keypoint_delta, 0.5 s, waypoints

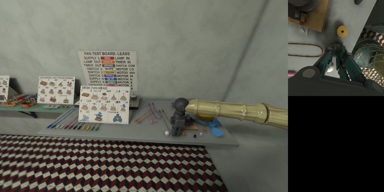R 222 535 481, 0 100 0, -5 0 -100, 13. Base. Camera 557, 0 46 89, 100 0 0

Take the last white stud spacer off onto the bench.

R500502501501500510499500488 B500500500
